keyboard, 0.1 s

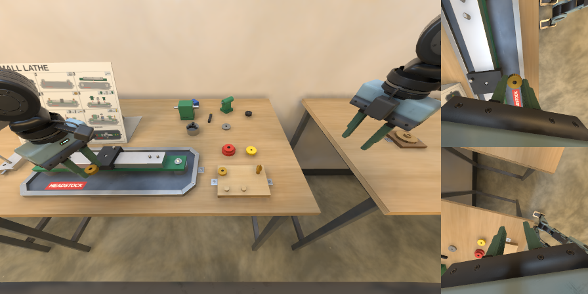R 337 251 268, -1 100 1, 46 1 -89, 37. L -351 327 235, 1 100 1, -34 1 -94, 29. Base. Head 0 46. Camera 441, 0 72 69, 100 0 0

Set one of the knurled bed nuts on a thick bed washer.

L> a20 w5 q7 x29
